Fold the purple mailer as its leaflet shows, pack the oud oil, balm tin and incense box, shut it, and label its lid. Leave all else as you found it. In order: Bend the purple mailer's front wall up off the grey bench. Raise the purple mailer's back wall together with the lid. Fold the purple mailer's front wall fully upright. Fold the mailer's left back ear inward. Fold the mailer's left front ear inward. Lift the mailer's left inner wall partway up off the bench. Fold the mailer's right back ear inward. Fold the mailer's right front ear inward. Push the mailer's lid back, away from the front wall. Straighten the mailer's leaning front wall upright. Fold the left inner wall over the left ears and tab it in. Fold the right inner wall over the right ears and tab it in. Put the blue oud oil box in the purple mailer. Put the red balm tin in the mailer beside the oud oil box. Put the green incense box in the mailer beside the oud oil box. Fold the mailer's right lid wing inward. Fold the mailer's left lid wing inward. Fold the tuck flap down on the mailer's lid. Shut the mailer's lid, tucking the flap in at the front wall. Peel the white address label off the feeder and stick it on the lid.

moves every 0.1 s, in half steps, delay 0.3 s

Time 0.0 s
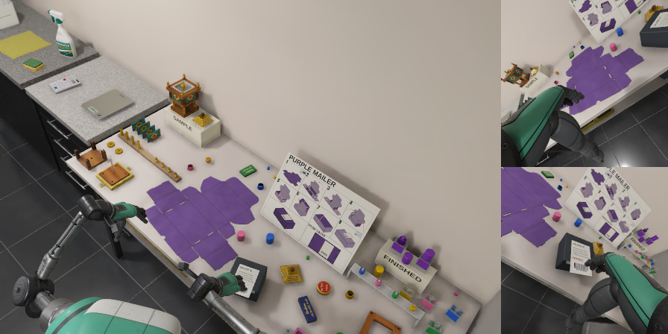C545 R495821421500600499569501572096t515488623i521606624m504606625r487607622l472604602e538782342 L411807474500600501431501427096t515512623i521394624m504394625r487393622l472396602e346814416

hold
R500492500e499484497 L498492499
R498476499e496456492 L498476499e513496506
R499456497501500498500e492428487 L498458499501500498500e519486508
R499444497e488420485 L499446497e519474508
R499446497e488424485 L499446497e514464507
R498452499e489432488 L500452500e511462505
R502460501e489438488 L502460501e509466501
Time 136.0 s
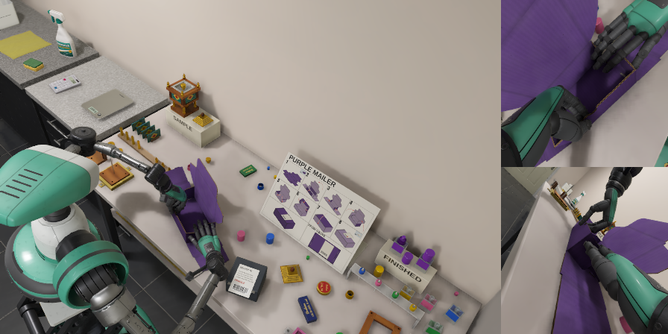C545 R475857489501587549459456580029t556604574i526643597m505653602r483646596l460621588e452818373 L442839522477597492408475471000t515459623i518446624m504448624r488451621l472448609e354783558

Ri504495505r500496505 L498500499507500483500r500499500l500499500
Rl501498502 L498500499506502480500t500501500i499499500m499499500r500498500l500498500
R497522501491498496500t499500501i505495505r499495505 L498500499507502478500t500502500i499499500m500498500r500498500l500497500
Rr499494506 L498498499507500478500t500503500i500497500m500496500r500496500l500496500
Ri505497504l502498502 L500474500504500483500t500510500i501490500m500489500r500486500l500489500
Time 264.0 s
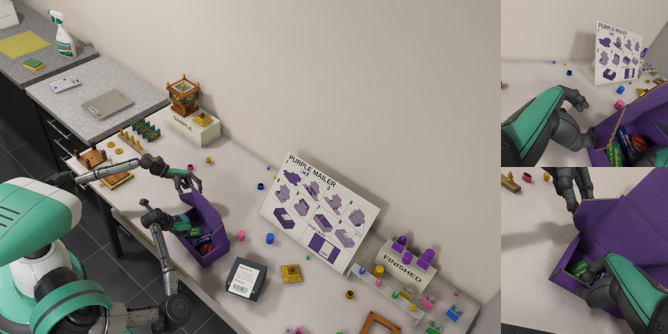C545 R450842494500600500578500562000t515539624i524551625m508552624r490540559l479540554e457811399 L459824531546562436419500441047t514482624i524421625m507421625r490460565l478461559e337809523

Rr500501499l500501499 Lt502505500
hold
Lt502502500
Rt505533482r499501499 L507498493t501496500i500502500m500501500
R499510502 L515498484500502500500t501491500i500504500m499503500r500499498l500500498
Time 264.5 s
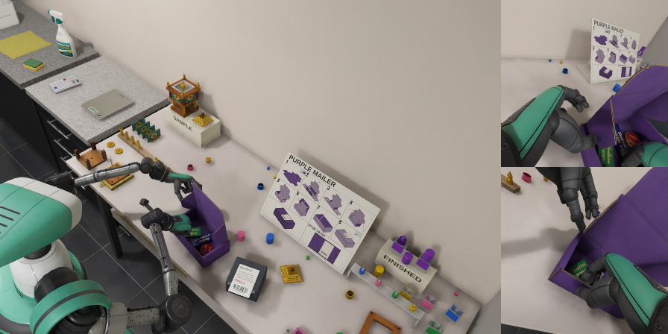C545 R450842494500600500578500562000t516540624i524551625m508552624r490542557l478541552e457811399 L460824527546562436419500441051t514487624i524421625m507421625r490460565l478461559e336810523

L522498478t501484498i499507499m499507498r500500497l501500497
L519498482t502475495i499512498m499512497r500500497
L518498488t503476494i499512498m500512497r500500497l501499498
L517498489t502482495i499510498m500510498r500500497l501500498
L517500489t502487497i499510499m500508499r500500497l500500498
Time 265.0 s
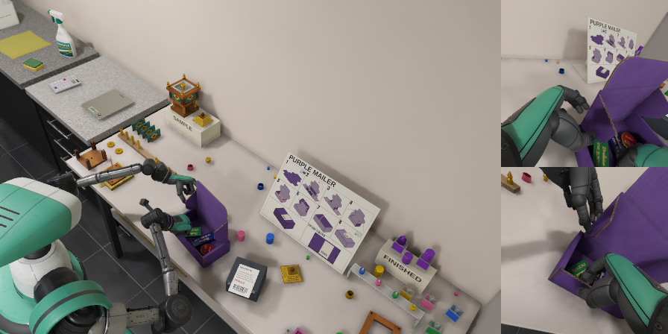C545 R450842494500600500578500562000t516540623i524551625m508552624r490543556l478541551e457811399 L463824523545562436418500442036t514477623i523427625m506426624r490460563l479461557e338810522

R498510499 L514500490t502493499i500507499r500500497l500500498
L510498492l500500498
L509500494t501495499i500505499m500505500r500499498l500499498
L511500495t501494499m500505500l500499498
L511500495m500505499
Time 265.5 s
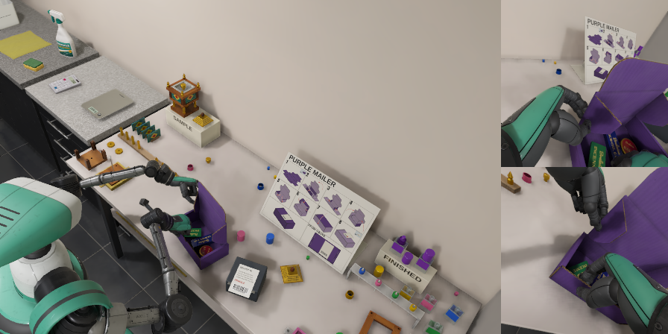C545 R450842494500600500578500562000t516540623i524552625m508551624r490543556l478541551e457811399 L466824521546562436418500442008t515460620i523437624m506437622r490460559l479460554e341810522

L508500496t503483493i499509498m500509497r499499499l500499499
L507500497m500510496
L507500497t503479489i499511496m500512495r499499499
L507500497t503479489m499511495r500498499
L506500499t503476488i499512496m499513495
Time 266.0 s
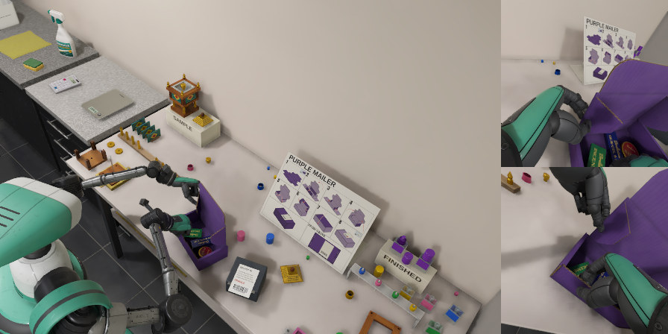C545 R450842494500600500578500562000t517540623i524552625m508551624r490543556l478541551e457811399 L467823521546562436418500442004t515459621i523440624m506439623r490459557l478459552e343811521

Li499510497m499511496
Lt502477488
Lt501478489i498509497m500510496
Lt502476488i498510497m500511496
Lt502475486i498511496m499512495
hold
Lt502474486i499512496m499513495
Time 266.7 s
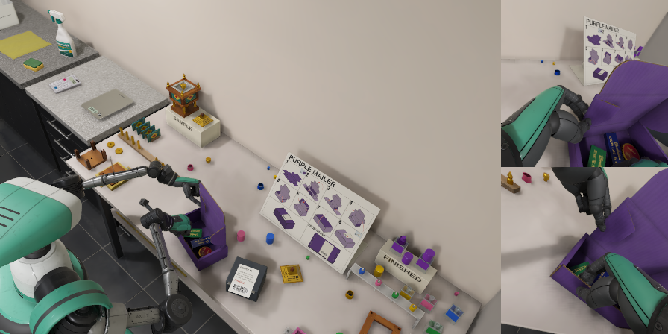C545 R450842494500600500578500562000t517540623i524552625m508551624r490543556l478541551e457811399 L468823521546562436419500442000t517457621i522444623m506443622r490457556l478458551e344811521

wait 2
L499502497
R500506500 L489500505
R500504500500500500500 L481498514t501479490i498508497m501510496
L485496519500502500500t500493497i499503499m500504498
Rt502525488i496488495m497489494 L496494514499504502500t499500500i500499500m499500500
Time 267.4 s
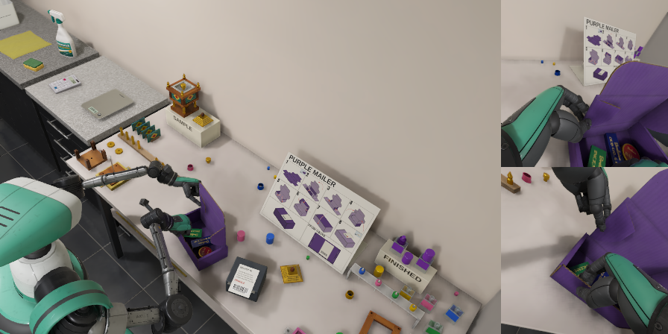C545 R450842494500600500578500562000t517540623i524552625m508551624r490543556l478541551e457811399 L468823521546562436419501442000t516458622i523445624m505444623r490457556l478458551e344811521

R501504498t501509497i499496498m499496498 Lt499501500m499498500
R501502498t500499500i501500500m500499500 L501496503t500500499i500498500m500497500
Rt501498500i501501500m501500500 L497498505t500500499i500499500m500498500
R499494497t500498500i500502500m500501499 L494500508t500505499i500495499m500494500r500501501l500501501
R496458495t500498500i500503500m500502499 L488500514t500513501i501487500m501488501r500500503l500502504
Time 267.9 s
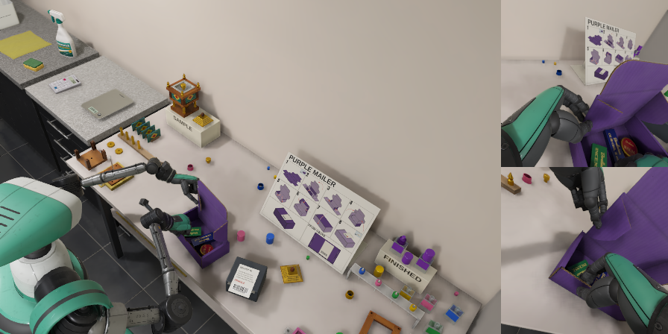C545 R450842495500600501578499562000t516540623i523552625m508552624r490543556l478541551e457811399 L466823524544562435417500444004t516462623i523442625m504443624r490457556l478458551e343810522

R495416497t500495500i500507500m500507500r500499501l500499501 L484500521t500522501i500481500m501483501r500501504l500501503
R501396503505498496500t499490500i500512500m499513501r501497503l500499504 L482500534t500522501i500481501m501481501r500503504l501502503
R509400511509498489500t499489500i499512500m499513501r500498506l500499503e516458520 L485502545500502500500t500517501i500485501m501483501r500503504l501501504
R516404515510498485500m498509501l501498503 L487510537504514501500m501491500r500502504
R520406518510498485500i500504500r500500503l501498503 L491520521506526502500r500500502l500499503
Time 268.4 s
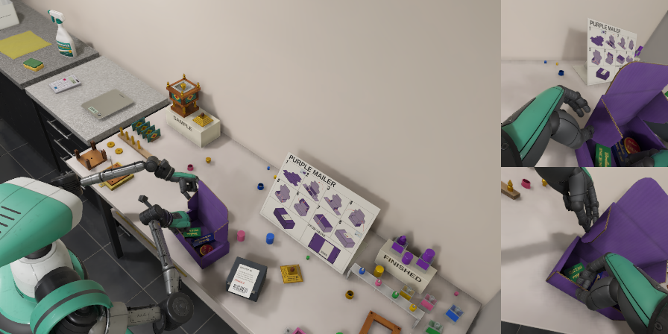C545 R449834494500600501578500562006t517535624i524557625m509556624r490542556l478541552e458808400 L464822526544562435417500444031t515475623i524429625m505429625r490458559l478460554e341810522

R521408519512498486500r500500502l501499503 L494520508506528502500m500499500r500500502l500500502
R522410522512498486500t499499501r500500502 L499516502504524501500
R525410524512498486500r500500502l501500502 L501514498504522501500r500500502
R529414529512498486500r500500502l500500502e505452518 L501514498504522501500r500499501
R538424537512498486500r500500502e503454517 L502516497505522503500r500499501
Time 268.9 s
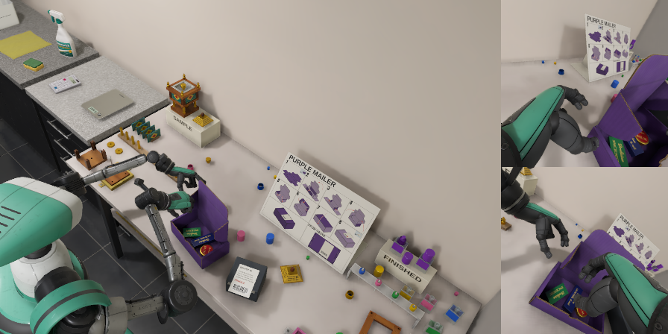C545 R454809498511599509576485563029t516525624i524569625m507569625r490540563l479538557e461798405 L461826534534564431410500456063t515492624i524414626m506414625r490460564l478461559e346809522

R545436544512498486500e501460517 L505516496505520503500
R556458554512498486500 L506516494504520501500
R558476557512498486500 L506516494504520501500
R538492540 L507514493504520501500
L506514492506520502500
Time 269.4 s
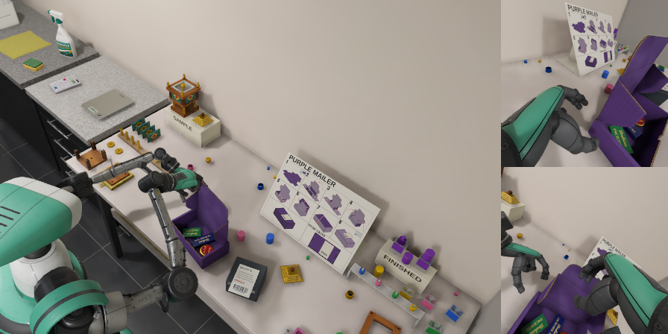C545 R463788507523595519572470562030t515524625i524569625m506569625r490540566l478539559e462787410 L461830533519567428403501474064t515493624i524414626m506414625r490460566l478461560e355806521

R502500501503500499500 L507514490506520502500
L507512490503520502500
L504508493502512501500
hold
hold
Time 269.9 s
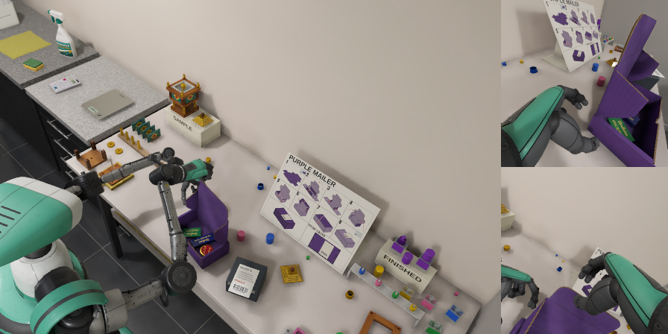C545 R471785516528593524570463561030t515524625i524569625m506569625r490540566l478539559e461784413 L462834531506570429400501492064t515493624i524414626m506414625r490460566l478461560e365802518

hold
R498500499
hold
R503512499t500507500i500495500m500495500 L502506487500502500500
R507534500 L505518467
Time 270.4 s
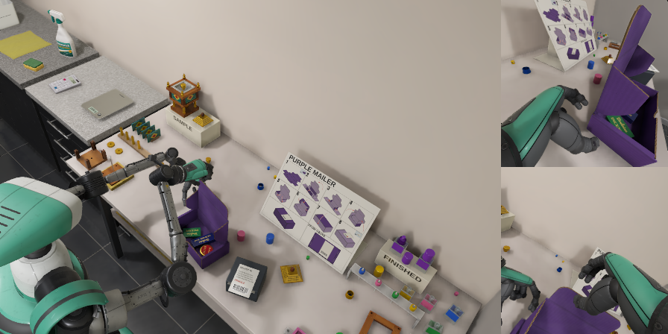C545 R471785516528593525570463561030t515524625i524569625m506569625r490540566l478539559e461785413 L462835530502571429400500498064t515493624i524414626m506414625r490460566l478461560e369800517

R507550500t500506500i500495500m500495500 L503522456500502500500
R504554498501502498500t500506500i500495500m500495500 L495514463
R499542497t500505500i500495500m500495500 L491506477
R498522499501500498500t500506500i500495500m500494500
Rt500506500i500494500m500494500
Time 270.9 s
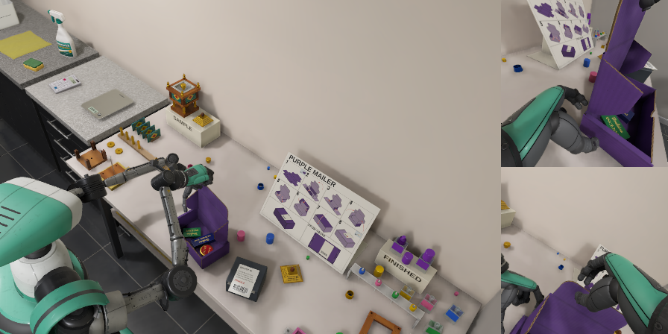C545 R472793516528593525570463561018t515531625i524564625m506564625r490540566l478539559e461788411 L463839524501571429400500499064t515493624i524414626m506414625r490460566l478461560e367804516

Rt500506500i500494500m500494500
Rt500506500i499494500m500494500
Rt500503499i499498499m500499499
Rt501513495i498495497m499496497r500500499l501501499
R500500500t502522491i498491496m499492495r500500497l501501497
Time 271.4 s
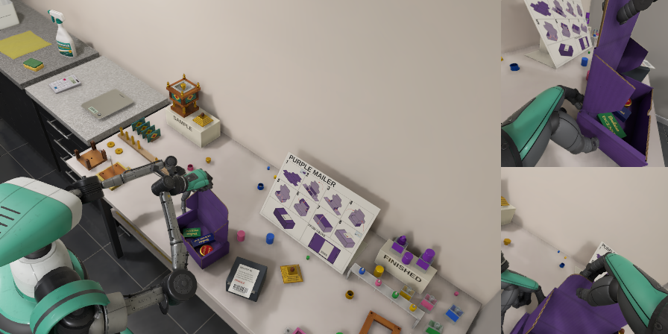C545 R472797515529592525570461560002t515538625i524556626m507555626r490540566l478539559e461791410 L462839522501571429400500499064t515493624i524413626m506414625r490460566l478461560e364806517

Rt503528487i497488495m499488494
Rt503526488r500500497l501500497
Ri498487495r500500497 Li500501499
R498494499t503524489l500500498 L498498499
Rr500500497l500500498
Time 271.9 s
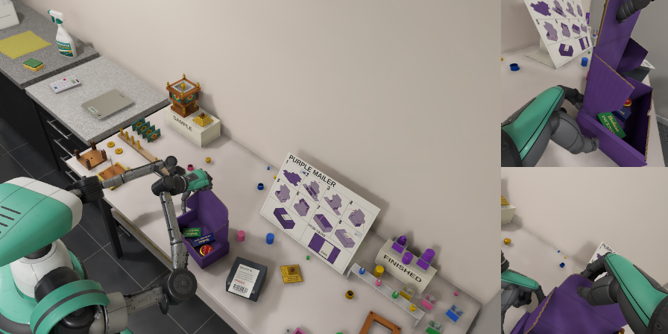C545 R472797515529592525570462560000t515541624i523555625m506554625r490540563l479540557e461791410 L462839522501571429400500499064t515493624i524413626m506414625r490460566l478461560e364806517

L497500501
Ri496489495r500501497l500501498
L498500499
R498498499501500498500 Li500501501
R493500493507496493500r500501499l500501498e510504481
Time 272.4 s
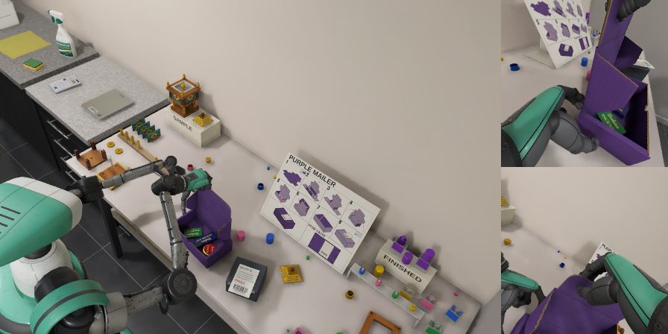C545 R472797515529592525570462560000t515541624i525554625m507554625r490540559l479540554e461791410 L462839522501571429400500499064t515493624i524414625m506414625r490460566l478461560e364806517

R487502487514490485500
R484504480518488480500
R484506480518490480500m499488493r499501499
R483508482518494483500
R484508485518496483500
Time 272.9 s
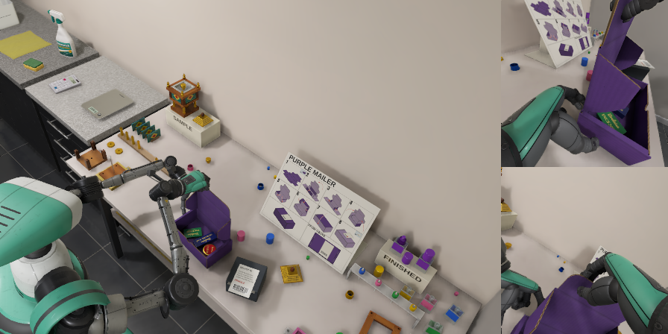C545 R471797514534588532564453561000t515541624i523554625m507554625r490541557l478541551e463792407 L461839522501571429400500499064t515493624i524414626m506414625r490460566l478461560e364807517

R483508486517498482500
R485508486517500482500
R485512486518500483500
R485514486518500483500 Li500500499
R485516486517500482500e499518480
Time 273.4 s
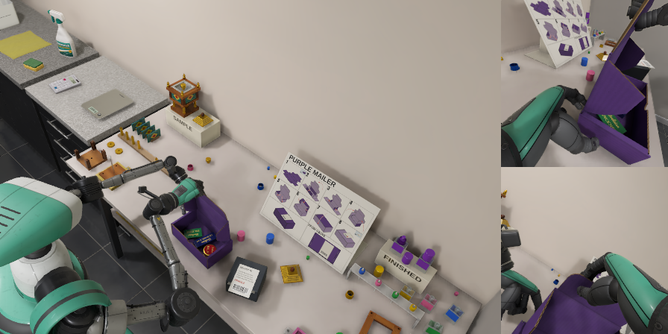C545 R467798510545576547553435555000t515541624i523555625m508554625r490542556l478541551e464799398 L461839522501571429400500499064t515493624i524414626m506414625r490460566l478461560e364807517

R487518487515500484500e499516480
R489522488517500485500e496520481
R489528488517500485500e492524483
R489532488517502482500m497486493r500501499e491524485
R491536489515502484500 Li500501501
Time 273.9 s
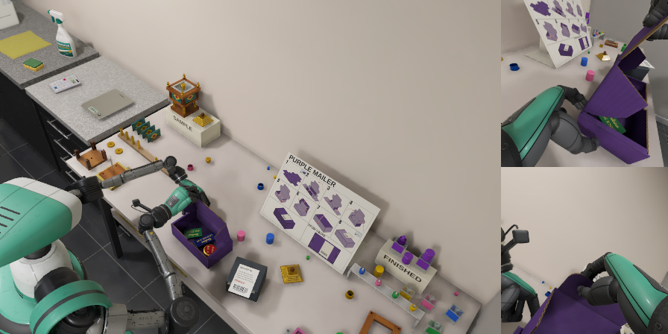C545 R463800507555561557542420544000t515542624i523555625m509555625r490542556l478541551e464804393 L461839522501571429400500499064t515493624i524414625m506414625r490460566l478461560e364807517

R493548493514500485500
R494558494510500488500t503522490m495485492
R497562498506500492500t503523490m496488494
R500552500503502495500
R504534501501502498500t504525488i498489496m501488495 Li501502500
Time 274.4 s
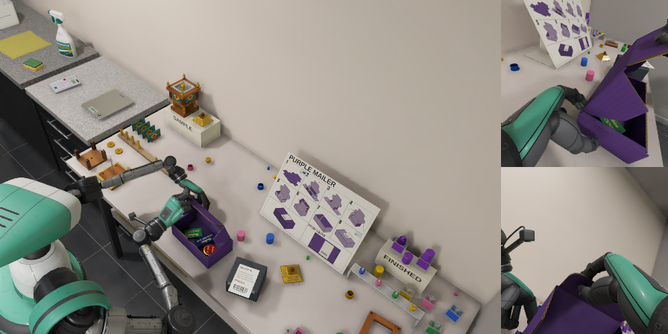C545 R459804503563542566529409529000t515543623i523556625m510555625r490543556l478541551e462809388 L461839522501571430400500498064t515493624i523412625m506414625r490460566l478461560e364806517

R505528503t503524489i498487495
hold
hold
R504520501489498509500t503518492i498489496m500489495 Li500503500
R499518497483498515500t501506498i499496499m500496499
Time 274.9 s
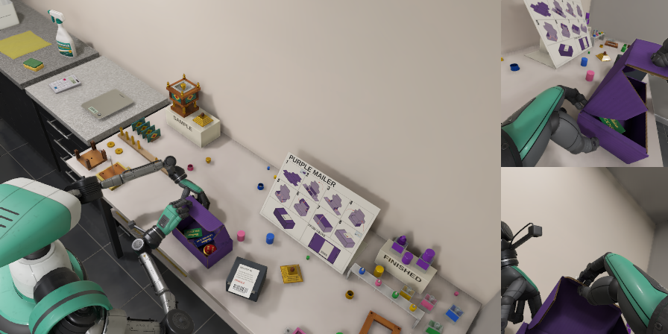C545 R458809502565535567525406524000t514543624i523556625m506557625r490543556l478541551e460813387 L461839522501571429400500498064t515493624i524413626m506414625r490460566l478461560e364807517

R503524499477498521500t500499500i500501500m500501500e508490496
R508528506473500523500t499499500i500501500
R511530509471500526500t499499500i499500499m499499499
R511530509469500530500t499500499i499499499m499497499
R509528508469500530500t500498498i499500498m499498498r500499501l500499501
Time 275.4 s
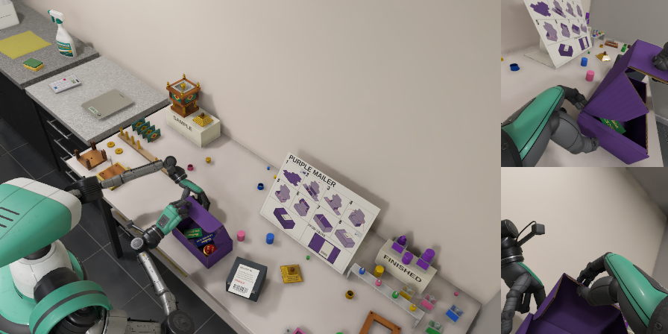C545 R457811501561546565532411533006t515540625i524561627m507562626r490543556l478541551e461812386 L461839522501571429400500499064t515493624i524414625m506414625r490460566l478461560e364807517

R507528507470500528500t500492498i500504498m500501498r500499502
R508524506478500519500t501488497i500510498m500506498r500498506l501498505
R507514504489500509500t501483498i500514499m500511498r500499504l501499504
Rt501489500i500508500m500511499 Li500502500
Rt500496501m500507499r500500502l500500504
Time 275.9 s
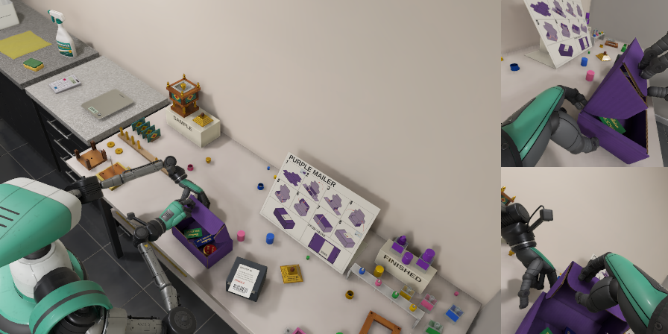C545 R457815501549570552548429551025t514529624i523567625m506571625r490542557l478540552e462810388 L461839522501571429400500499064t515493624i524414625m506414625r490460566l478461560e364807517

R500502500498500503500i500499501m500503500
R501486498489500509500m500497501r500500502l500500504e508482510
R499462497478500519500m500493501r500500502e513466523
R502442501471500526500i500496500r500500502e512456537
R506436506471500529500m500496501r500500502e508454546 Li500501500
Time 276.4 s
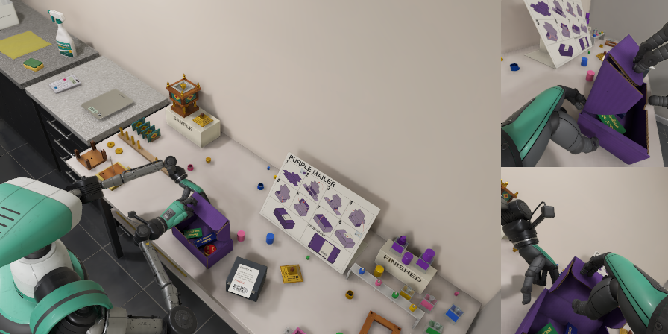C545 R458816501547573550550431553051t515516624i524580625m506585624r490541563l478539558e462810388 L461839522501571429400500499063t515493624i524414625m506414625r490460566l478461560e364807517

R509442511475496524500r500500502
R512456515479490517500
R512466518484486513500i500501500
R514468519487486513500
R519460522482490517500 Li500499500
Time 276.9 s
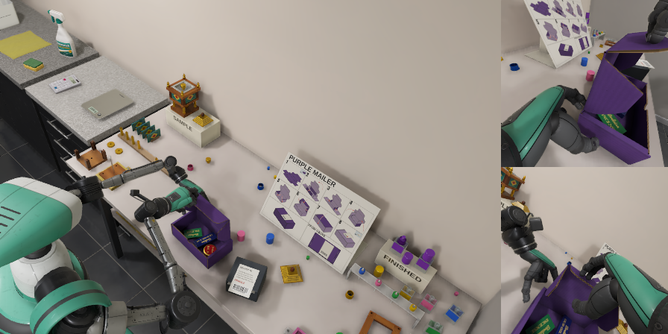C545 R459803502529590532561457567045t515516624i524576626m506577626r490541566l478539560e464800396 L461839522501571429400500499063t515493624i524415625m506414625r490460566l478461560e364807517

R526450529475496520500
R533472536476498518500
R539512542482498512500
R532528531491500506500
R516516513
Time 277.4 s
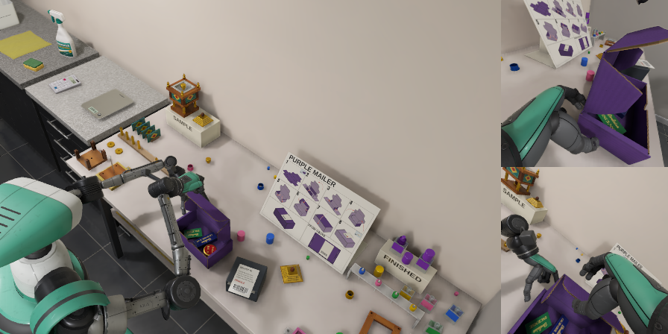C545 R463793508513598517560478577045t515517624i524577626m506577626r490541566l478539560e464790405 L461839522501571429400500499064t515493624i524414625m506414625r490460566l478461560e364807517

R503502502
hold
hold
R499508504
R501518510503500499500
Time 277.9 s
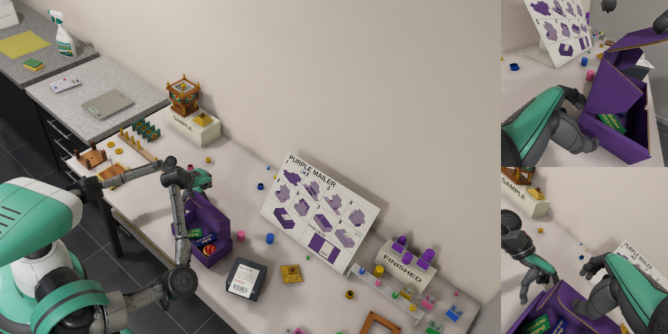C545 R468797513509599511560486579045t515517624i524577626m506577626r490541566l478539560e462787411 L462839522501571429400500499064t515493624i524414625m506414625r490460566l478461560e364807517

R489528498
R472534477500500500500
R464544464499500502500
R465548465499500502500e508530469
R471552471t501499501e504526472 Le499492504
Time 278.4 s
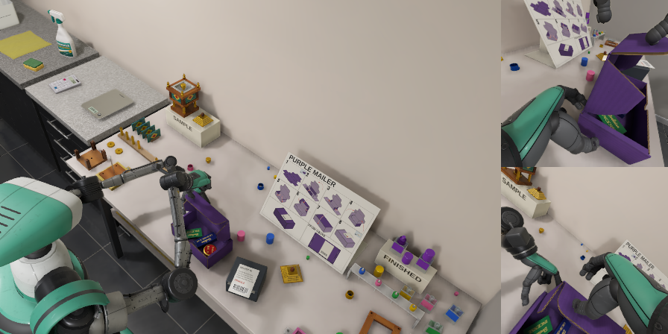C545 R467801513509599512560485579045t515517624i524577626m506577626r490541566l478539560e461789410 L462839522501571429400500499064t515493624i524414625m506414625r490460566l478461560e364807517

R477552477t501498501e502526475
R482548483501500498500
R487548487505500496500
R492542490510500492500
R492540490514500490500
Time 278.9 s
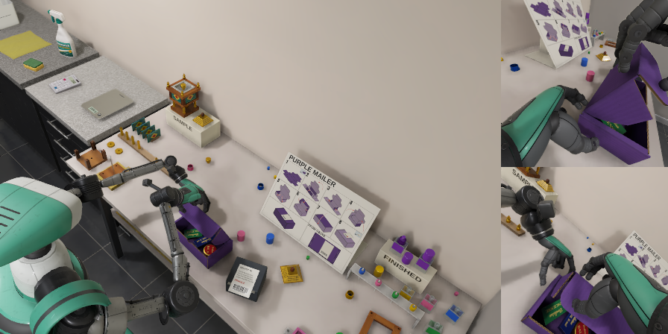C545 R459813505509599512560485579045t515517625i524577626m506577626r490541566l478539560e463796403 L461839522501571429400500499064t515493624i524414625m506414625r490460566l478461560e363806517

R492538490516500487500
R491538489520500484500
R491536489523500484500
R491534489523500484500
R492530490519500486500t500502500
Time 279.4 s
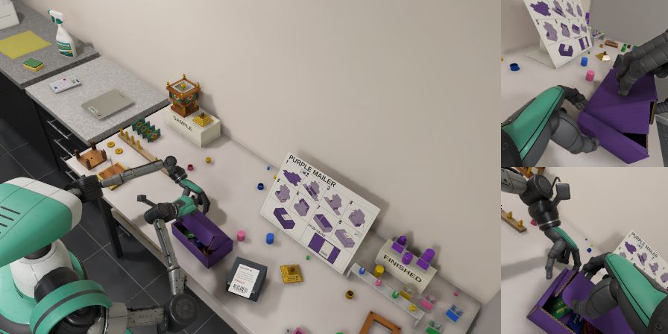C545 R456822503517596522558472576047t515515625i524577626m506577626r490541566l478539560e462804396 L461839522501571429400500499064t515493624i524413625m506414625r490460566l478461560e363806517

R494526491515500488500t500502499 Li500501500
R498518496t500503499
Rr500499500 L500500500
R503504502501500498500t500502500 Li500502500
Rt500506499i500497499m500497499l501500499
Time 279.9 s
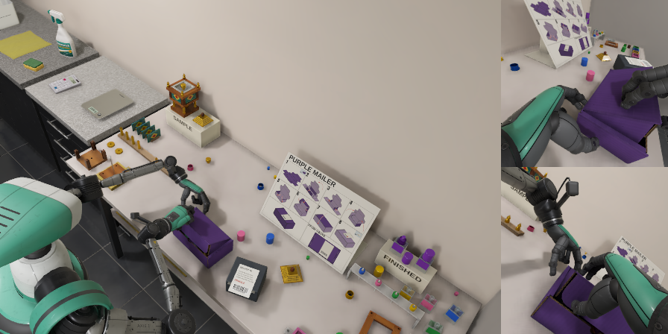C545 R454829500527589537554454570049t515514625i524578626m506577626r490541566l478539560e461812387 L461839522501571429400500499064t515493624i524413625m506414625r490460566l478461560e363806517

Rt500509500i500496500m500496499r500500498l501500497
Rt500509499r500500497
R505504496491502506500r500500497l500500497e506488506
R506506487477504516500r500500497l500500498 Li500502500
R506508487469504522500t500505500r500500497l500500498
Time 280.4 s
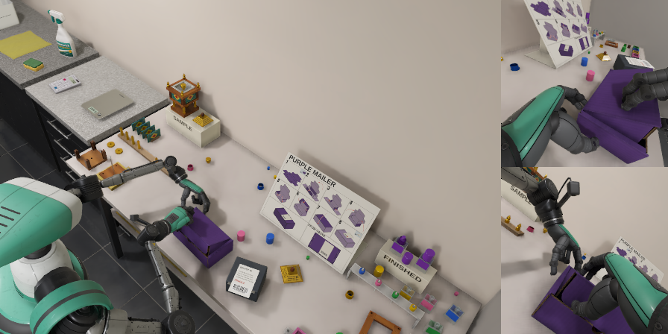C545 R454830500528588538553452570047t515514624i524577625m506577625r490540565l479539558e460812386 L461839522501571429400500499064t515493624i524413625m506414625r490460566l478461560e363806517

R504508493467502524500t500502500i499498499m500497499r500501498l500501498
R501508498469500525500i499499500m500498500
R500508500469500525500t500499500r500502500 Li500499500
R499508502469500525500t500501500m500499500r500501501l501500501 Li500499500
R499510502470500523500t500499500i500501500m499500500r500500505l501499504
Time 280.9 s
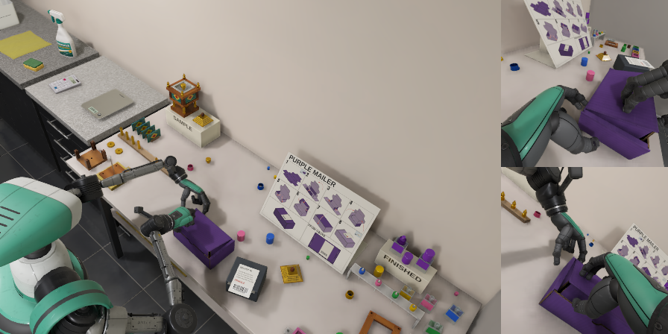C545 R454831498515597519560476576043t515518624i524576625m506577625r490540560l478540555e462809390 L461839522501571429400500499063t515493624i524415625m506414625r490460566l478461560e363806517

R501512503474500521500m500501500r500499505l500499504
R501516503477500516500m500501500r500499504l500499504
R501512503486500510500t500499500l500500502
Ri501500500l500500501
R498500499501500498500
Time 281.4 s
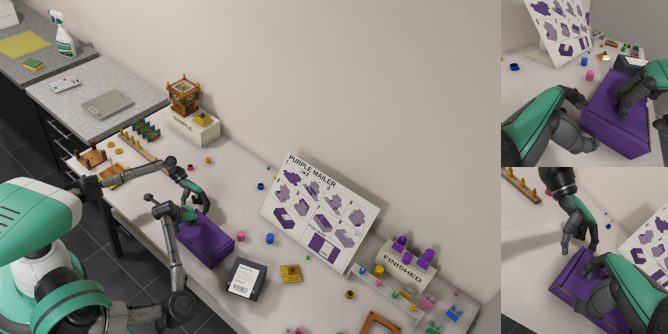C545 R453834497494600494562508578045t515517624i523578626m506577625r490540565l479539558e460805399 L461839522501571429400500499064t515493624i524414625m506414625r490460566l478461560e363806517

hold
R500500500
hold
hold
R500508500498498503500
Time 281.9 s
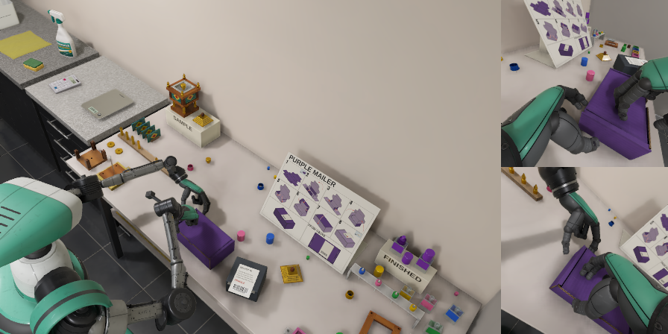C545 R453834497493599491562511578045t515517624i524577625m506577625r490540566l479539560e460804401 L461839522501571429400500499064t515493624i524414625m506414625r490460566l478461560e363806517

R502514501494498506500
R500514500i500501500
hold
R499516497m500501501
Ri500502501
R499510497 L501498503500498500500
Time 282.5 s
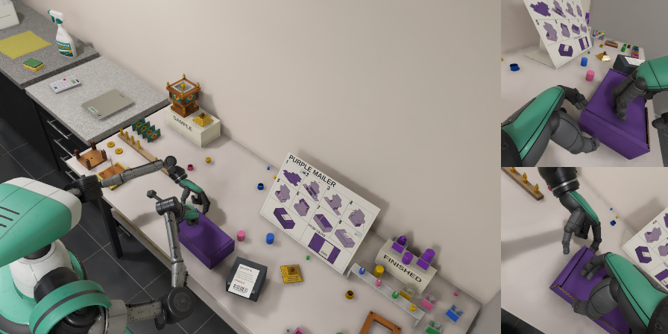C545 R454834498491599490561513578045t515517624i524576625m506577625r490540566l479539560e460804402 L461839522501571429400500499064t515493624i524414625m506414625r490460566l478461560e363806517

R499480497497500501500 L501486517500486500500
R504452493503500499500t500503501i500499501m501498501 L501474532500478500500t500497500i500503500m500503500
R523454462517496492500t500505500i500495500m500495500 L508462520509488494500t500495500i500505500m500505500
R540480421526492486500t500505500i500494500m500494500 L519458493519508489500i500505500m500505500
R557502396531492482500t500504499i500497499m500497499e529520344 L528458473526518486500t500496500i500505500m500505500
R564510396534492482500t500511498i499494499m500494498r500501498l500500498 L531460468526522486500t500496500i500505500m500505500
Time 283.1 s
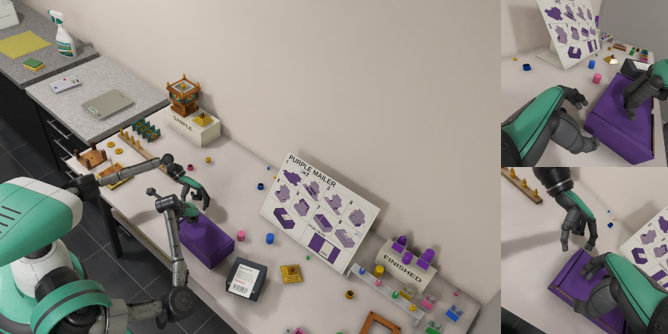C545 R454828497492599492561511579043t515518625i524577626m507576626r490540566l479539560e460803402 L462836526508571430401500489061t515491624i524416625m506415625r490460566l478461560e360806519

R568514404534490482500t500501500i500498500m500498500r500501500l501500500 L530466469524522485500t500496500i500505500m500505500
R567514410531490482500t500505499i500496499m500497499r500500499l500500499 L530472469524520485500t500496500i500505500m500505500
R568514411531490482500t500495501i501502500m500502501r500500501l500500501 L531478468524520485500t500496500i500505500m500505500
R569516409532490480500 L533482464524520485500t500496500i500505500m500505500
R570516408532492480500 L533486462524522485500t500496500i500505500m500505500
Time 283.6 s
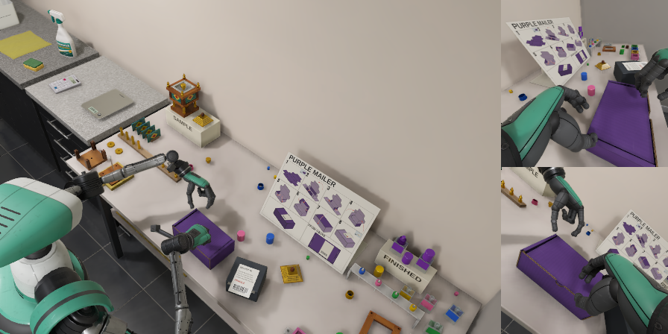C545 R470829473507598521553479582028t515526624i523570625m506569625r490541565l479539559e465806365 L469826521508584446401513507046t515485624i524424625m506423625r490460566l478461560e364802519

R567514410531492482500m500501500 L531490460523520487500t500496500i500505500m500505500
R550510428526492486500 L524494470519516489500t500496500i500505500m500505500
R531508449518494490500e476458456 L518496480514510493500t500495500i500505500m500505500
R524504463514496493500 L513498484511508495500t499495500i500505500m500505500
R523504465513496492500 L513498484509508494500t499495500i500505500m500505500
